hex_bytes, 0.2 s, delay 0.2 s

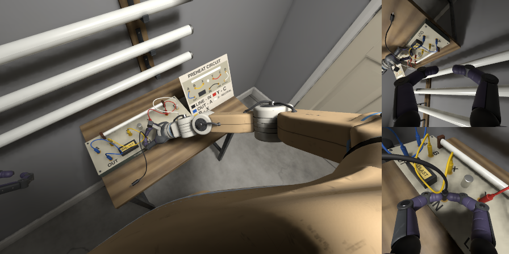R -198 634 328, -80 59 13, 12 -5 99, 6, tips 0 -13 130, 0 10 131. L -440 430 117, 5 77 64, -100 0 7, 25, tips 0 21 130, 0 -20 131. Base. Head -21 59. Camera 1440, 0 86 51, 100 0 0

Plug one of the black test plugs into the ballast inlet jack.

7FC808809800800800FFF8008008008008008008027FD7FC800800800CD5800800800800800800800800800800800
